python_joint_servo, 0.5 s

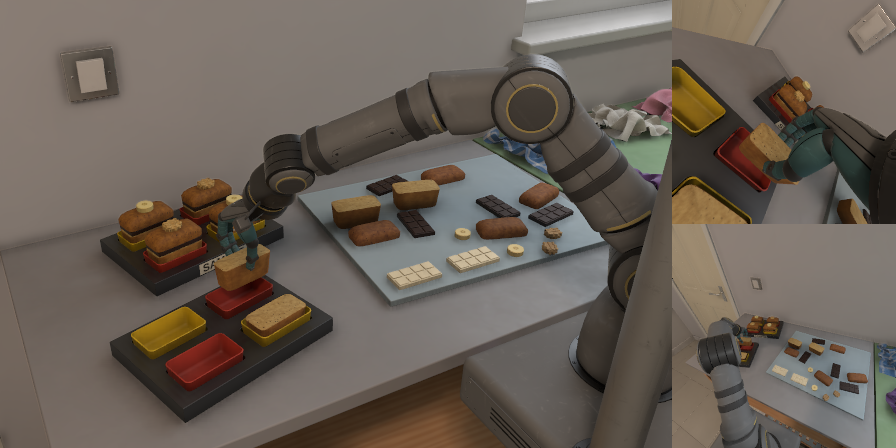R joints -42 35 9 83 -41 37 59, 467 392 101, 0 -1 -100, 96 29 0, 31, tips 14 16 105, 18 60 105, 4 61 105. Torso joints 535. Base. Camera -397 692 693, 76 -41 -51, -47 -88 1
arm.servo_j([-0.733, 0.604, 0.154, 1.450, -0.715, 0.643, 1.028])
arm.gripper.move(0.031)
arm.move_thumb(0.014, 0.016, 0.105)
arm.move_index(0.018, 0.060, 0.105)
arm.move_middle(0.004, 0.061, 0.105)
torso.move(0.535)
base.move(0.000, 0.000, 0.000)

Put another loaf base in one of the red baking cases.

arm.servo_j([-0.755, 0.634, 0.144, 1.440, -0.732, 0.621, 1.056])
arm.gripper.move(0.017)
arm.move_thumb(0.014, 0.023, 0.103)
arm.move_index(0.017, 0.056, 0.105)
arm.move_middle(0.004, 0.059, 0.104)
